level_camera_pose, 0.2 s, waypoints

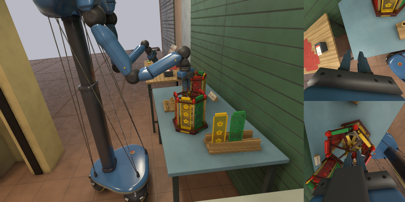R 183 392 987, 9 99 9, -85 12 -52, 16. L 18 362 1627, 43 85 30, -38 47 -80, 24. Base. Camera 1447, -4 42 91, 100 9 0
R546598497509599509415512448016 L505591657543585530462547420024 B500500500

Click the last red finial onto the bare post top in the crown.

R548598510507600507416510447000
